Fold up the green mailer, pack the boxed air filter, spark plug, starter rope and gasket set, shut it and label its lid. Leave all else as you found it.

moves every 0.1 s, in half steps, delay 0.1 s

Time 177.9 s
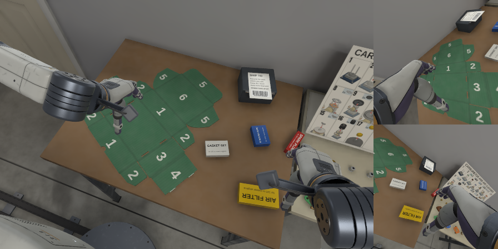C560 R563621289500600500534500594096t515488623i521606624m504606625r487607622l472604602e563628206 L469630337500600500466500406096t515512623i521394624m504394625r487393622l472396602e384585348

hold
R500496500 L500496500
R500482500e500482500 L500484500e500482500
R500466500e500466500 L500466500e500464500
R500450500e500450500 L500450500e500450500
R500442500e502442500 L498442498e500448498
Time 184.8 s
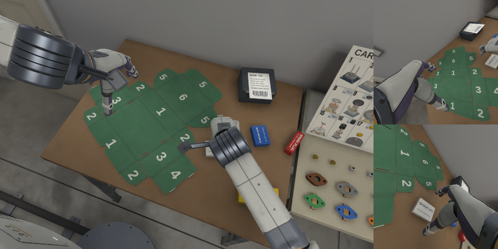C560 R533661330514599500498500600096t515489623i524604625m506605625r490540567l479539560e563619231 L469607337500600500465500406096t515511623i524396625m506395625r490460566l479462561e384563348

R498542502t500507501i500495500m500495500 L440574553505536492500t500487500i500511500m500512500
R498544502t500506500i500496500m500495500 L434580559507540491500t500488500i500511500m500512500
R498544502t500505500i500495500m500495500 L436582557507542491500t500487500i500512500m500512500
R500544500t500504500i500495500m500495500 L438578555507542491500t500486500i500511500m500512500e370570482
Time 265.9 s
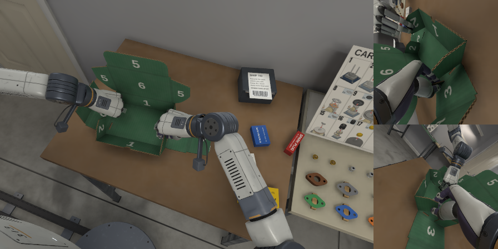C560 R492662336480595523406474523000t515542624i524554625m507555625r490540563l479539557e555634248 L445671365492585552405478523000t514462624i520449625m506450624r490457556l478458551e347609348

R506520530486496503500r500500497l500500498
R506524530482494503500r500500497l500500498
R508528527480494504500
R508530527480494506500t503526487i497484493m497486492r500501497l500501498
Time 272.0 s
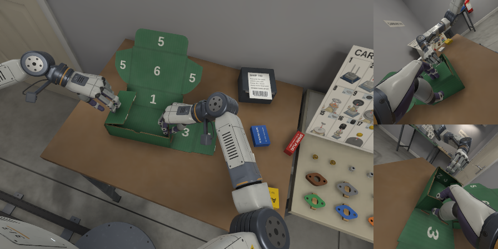C560 R494671344473596500406474523000t512542624i524551625m508557625r490543556l478542550e547637264 L445656357535593492409536523040t515482624i523429624m507424624r490459566l479461559e333626335

L518546497510500549500i501492502m500497502e551470540
L516556499510500551500i501490502
Rt508524490 L510558499507500544500i501488503m500495503
L504554502i501486503m500494503
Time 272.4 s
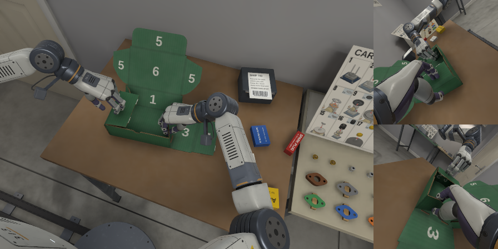C560 R494671344473596500406474523000t512543624i524552625m507557625r490543556l478542550e547637264 L447657357509600499403509524038t515482624i524431623m507427624r490459566l479461559e341619343

Li501484504m499493504
Li501482504m499491504
Li501480504
Rt509524489m497479487 Li501479503m499490503
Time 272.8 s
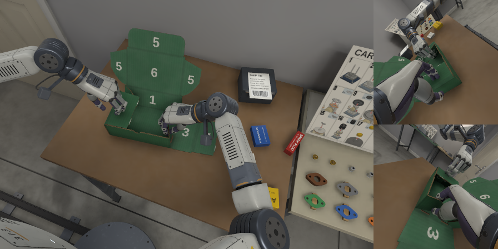C560 R494671344473596500406474523000t512542624i524552625m507557625r490543556l478542550e547637264 L447656356505600500403504524038t515482624i523432624m506427625r490459566l479461559e344617345

L498548502t500496501i501490503m500499502
L500526502500500506500t500493500i500498501m500502500r500500499
L498504504500500500500t501483497i500504500m500508498r500500497l500499498
L479496510497498490500t502475493i499509498m500513496l501500497
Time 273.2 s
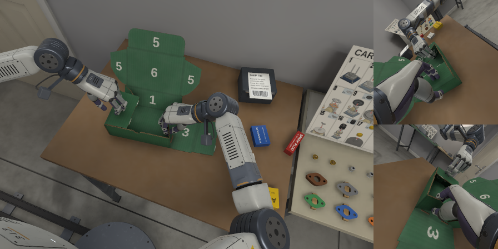C560 R494671344473596500406474523000t513543624i524552625m507557625r490543556l478542550e547637264 L447656356505600500403505524028t516474624i523433624m506429625r490459565l479461559e344617345

Rt510524489 L455494516493498483500t499503501i500495502m500500501r500500501l500500501
L437496517492498479500i501491502l500500502
L435496517492500479500i501488503l500500502
L439496515495500484500i501493501
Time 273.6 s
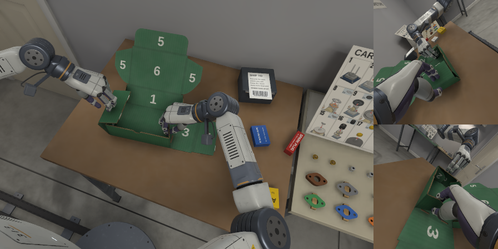C560 R494671344473596499406474523000t513542624i524552625m507557625r490543556l478542550e547637264 L438654359518598496404519522031t515475624i524429626m506429625r490459566l478461559e332619338

L441494515
L441494515i500500499e458480475
L445494514500500504500i500503500
L465496511i500503500
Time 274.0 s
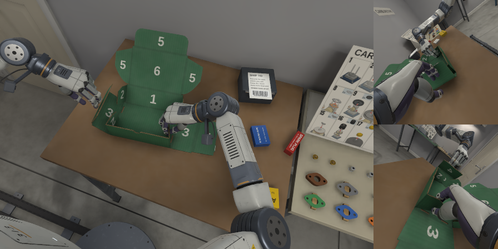C560 R494671344473596499406474523000t513542624i524552625m507557625r490543556l478542550e547637264 L428653361522598495405522522035t514477625i524426626m506429626r490459566l479461559e325617333

Rt511524489 Li500502500
L498502502
hold
hold
hold
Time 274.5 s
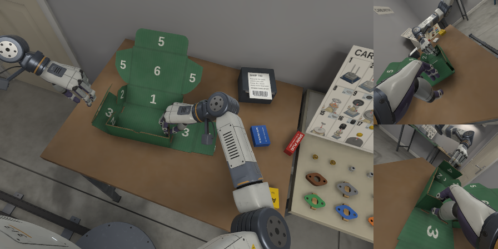C560 R494671344473596499406474523000t514542624i524552625m507557625r490543556l478542550e547637264 L424653362520598495405521522033t514477625i524429626m506429626r490459566l479461559e323615332

hold
L498502500
hold
hold
Rt512524489
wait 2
R504508500 L516468505501500514500t501496499i500503499m500502499
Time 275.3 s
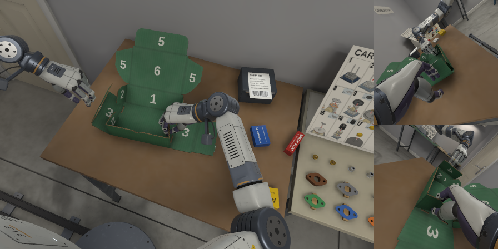C560 R494671344473596499406474523000t514542624i524552625m507557625r490543556l478542550e547637264 L424653362520598495405521522033t514477625i524429626m506429626r490459566l479461559e322615332

R508502499500500500500 L535436509504500526500t501489498i499506499m500505499r500500498l500500499
R514496501 L559420515505500536500t501495499i500503499m500502499r500501500l501500500
R514492501 L572436518505500538500t501490498i499505499m500505499r500500498l500500498
R512490497502500500500i496487495m498482489 L580454522505500538500t500500501i500500501m500501500r500500501l500500501
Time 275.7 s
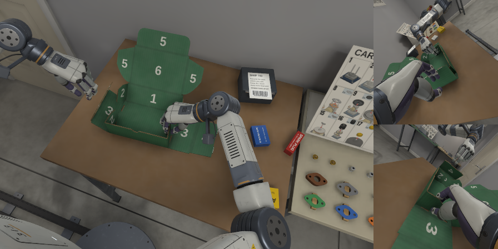C560 R496670345473596499406474523000t516542624i525555626m507554624r490543556l478542550e548636264 L431642364503600497403504522022t515470623i524433625m506432624r490460565l479461559e337609343

R508488495504500500500 L582472524505500538500t500494498i500503499m500504499r500499498l500500499
R503488492508502497500t507525489i495484493m499486492 L582496522505500538500t499507501i501498501m500498501r500500502l500500501
R501488490510504497500t504525489i496483493m499489494 L582514522505500538500m500498501r500500501e631464534
R501488488510504497500t501525489i496482492m500493496e516492475 L582530522507500538500e634468521
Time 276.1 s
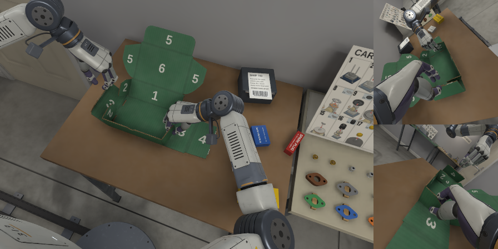C560 R497668344474597502406474522000t522542624i524556627m505549622r490543556l478542550e549636262 L444637368481598499404482522017t516467623i524435624m506435624r490459564l478461558e356604351

R501488488510502499500t499524489m502497498 L576534520507500536500t500503501i500499500
R501488486510502499500t497523490m502499500 L551526512504500524500
R501490486510502499500t496523490i496481492m501496498
R499492490m499494497
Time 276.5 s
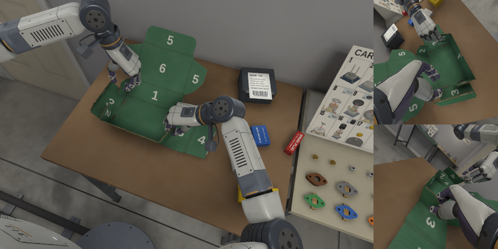C560 R498666341476596510406474522000t523543624i524557627m506548622r490543556l478542551e553634256 L458643372458591502411459521026t515474624i524433625m506433625r490460566l478461559e380599354

Rt495523489 L496500500
Rt493524489i493485494
Rm501495497
hold
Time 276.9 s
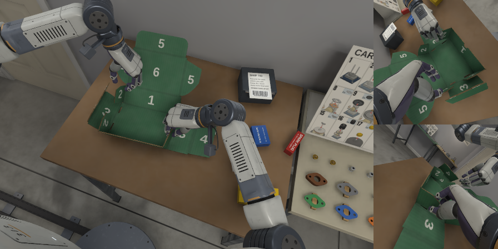C560 R497665341476596512406474522000t523542624i528555626m504549622r490543556l478542551e553634255 L457642372459591503411459521026t515474624i524433625m506433625r490460566l478461559e380599354

Rt492516493i495486494m502497498
Rt491515494
Rm500497499 L500500500
R500500500m499495498
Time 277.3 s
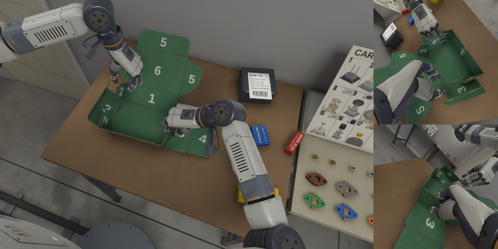C560 R497665341476596512406474522000t520542625i524556626m506551623r490543556l478542550e553634255 L457643372459591503411459521026t515474624i524433625m506433625r490460566l478461559e380599354

L500498500
Rt493518493m500494497
hold
Rt493519492i497486494m500493497
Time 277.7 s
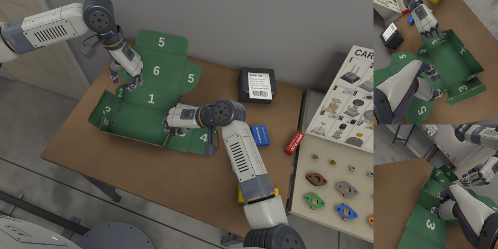C560 R497665341476596512406474522000t519542625i524555626m506552624r490543556l478542550e553634255 L457642372459591503411459521026t515474624i524433625m506433625r490460566l478461559e380599354

Rt493519491 L496510502
Rt493520491i497485494 L489524507500502500500
Rt493520491m499492496 L481536512500504500500
Rt493520491 L477540514500504500500
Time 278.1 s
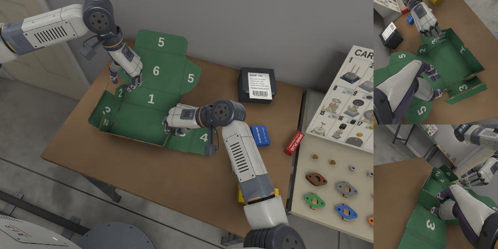C560 R497665341476596512406474522000t518542625i523555626m506553624r490543556l478542550e553634255 L456644372459591503411459522026t515474624i524433625m506433625r490460566l478461559e379600354

Rt493521490 L475540512500504500500
Rt493521490i497485493m500491495 L473540510
L477542508
Rt493523489 L480542506
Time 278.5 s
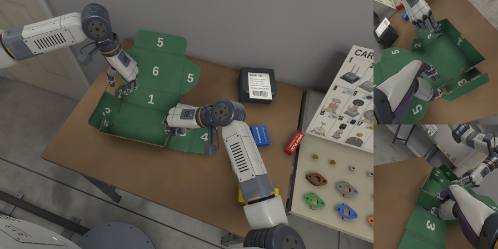C560 R497665341476596512406474522000t518542624i524555626m505553624r490543556l478542550e553634255 L452652375459591504412459524026t515474624i524433625m506433625r490460566l478461559e375604354

L486544503
Rt493524489i496486494m500490495 L494540500
L500530500
L500514500
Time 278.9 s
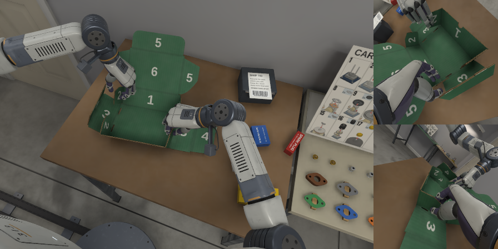C560 R497665341476596512406474522000t517542624i524554626m505553624r490543556l478542550e553634255 L449660375459591504412459524026t515474624i524433625m506433625r490460566l478461559e372609353

L500504500
hold
hold
L500500498500498500500t500495500i500505500m500505500
L500500496
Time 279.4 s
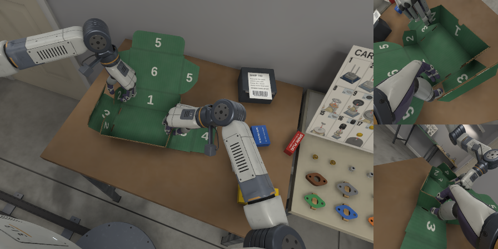C560 R497665341476596512406474522000t516542624i524554626m505553625r490543556l478542550e553634255 L449662375459591504412459524026t515474624i524433625m506433625r490460566l478461559e372610353

L500500496500496500500t500495500i500505500m500505500
L500500496t500496500i500505500m500505500e494492500
L500500496500496500500t500496500i500505500m500505500
Rt493524488i497485493 L498498494500496500500t500496500i500505500m500505500
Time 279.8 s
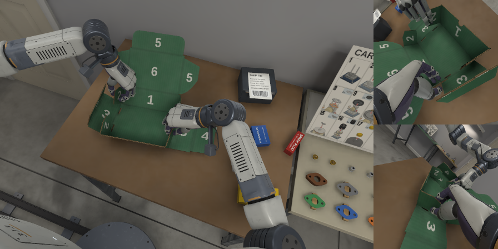C560 R497665341476596512406474522000t516542624i524554626m505553625r490543556l478542550e553634255 L449662375459591503411459522015t515468624i524439625m506439625r490460566l478461559e372609353

L498500494500496500500t500495500i500505500m500505500
L498500496500496500500t500495500i500505500m500505500
Ri496487494 L500500496t500499500i500506500m500501500
L500502494502498500500t500494498i499503499m500503498
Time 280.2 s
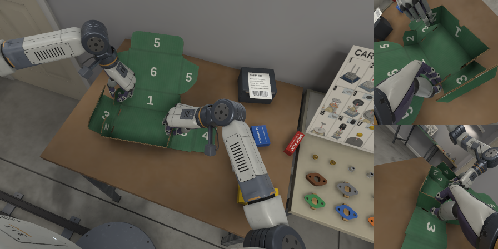C560 R497665341476596512406474522000t516541624i525553625m505554625r490543556l478542550e553634255 L448662373459591502411459520005t515464625i524444626m506444626r490460566l478461559e371609353

L497508486514504497500t502483493i497508496m499508495r500500498l501500498
L494516480528512494500t503473488i496512494m499512494r500500497
L492520475538518493500t503474488i497513494m499511494l501499497
L490524473538516493500t503476489r500500497
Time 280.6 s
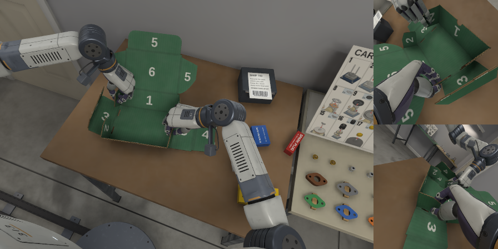C560 R497665340476596512406474522000t515541624i526553625m505554625r490543556l478542550e553634255 L449663371463592514410460519000t515461623i523446625m506447624r490460564l479461558e366609353

L488532471532514495500r500500497l501500498
L486542471526512498500i497513494m500509496l500500498
L486550473522510498500m500507497r500500497l500500498
L486554477520510500500
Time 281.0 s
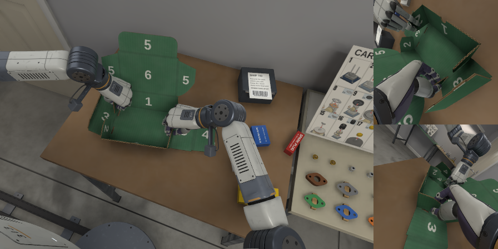C560 R497665340476596512406474522000t515541624i526554625m505554625r490543556l478542550e553635255 L448666365469588537410460518000t518461624i523447625m505449622r490460561l479460555e360611351

L491542487512506501500t499475489r500499497l500499498
hold
Lt500475489i499511496m500507497r500499498l500499498
hold
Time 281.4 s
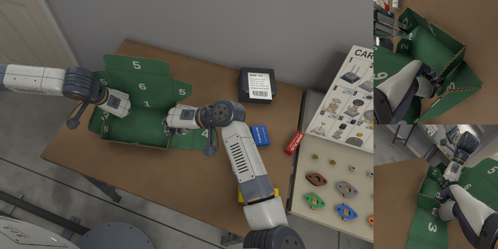C560 R497665340476596512406474522000t514542624i526554625m505554625r490543556l478542551e553634255 L447670363472585545410461518000t518462624i522447624m505450622r490459557l478459552e358613350

hold
R498502502500502500500t496524489i495486494 L495516508498504504500t500474488r499499499l500499499
R496502502 L497514516498508504500
R494504504 L498514522498512504500
R497508508496500500500 L500514526498512504500
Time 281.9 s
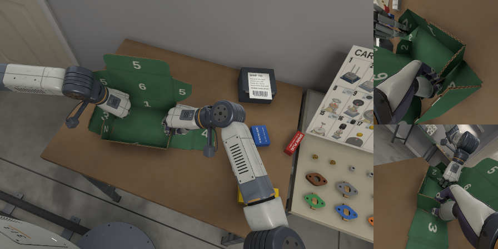C560 R497665340476596513406474523000t514542624i525553625m505554625r490543556l478542550e553635255 L447670364474585546411461522000t519462624i523447625m505451622r490458556l478458551e358613350

R497512510494502500500 L500516526498512504500
R499514510492504503500t497524489i495485493 L502516526500510504500
R499516508492506503500 L504516524500510502500
R499518508492508503500 L504514526500512502500
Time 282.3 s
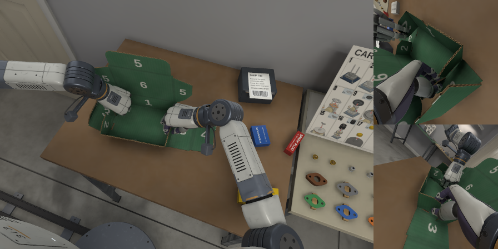C560 R496666341476596510407474526000t513542624i523554625m505554625r490543556l478542551e552635256 L448670367477585548413460529000t519462624i523447625m505451622r490458556l478458551e358612351

R496518506492510503500t499524489i497483492m500488493 L504514526498512504500
R496518506492510503500 L502514526498512504500
R500520506492506503500i500482492 L501514518
R503518508492500503500i503481491
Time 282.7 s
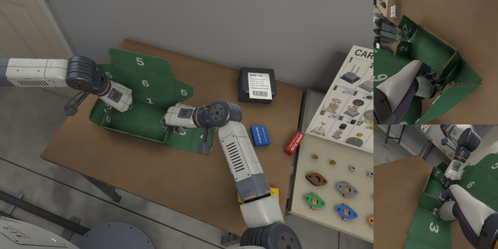C560 R495668342475597507409474533000t510542624i516554625m506554625r490543556l478542550e551636257 L449670371481585549415460536000t520462624i524447625m505451622r490458556l478458551e359612351

R503520508492498503500
R502522506492498503500t503523490
R502524502i499482492
R502526500
